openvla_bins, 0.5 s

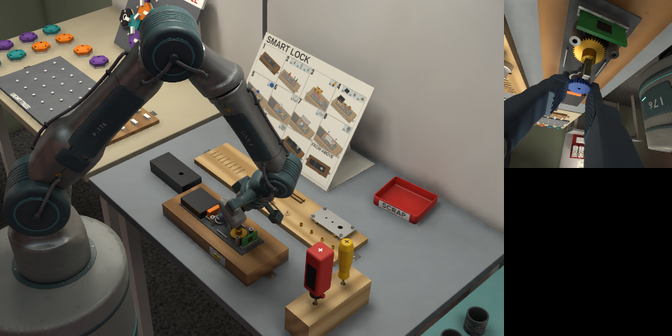R -60 111 1603, -48 40 78, -68 39 -62, 27. Camera 1158, -1 -80 -61

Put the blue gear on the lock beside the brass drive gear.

128 141 137 130 126 127 0
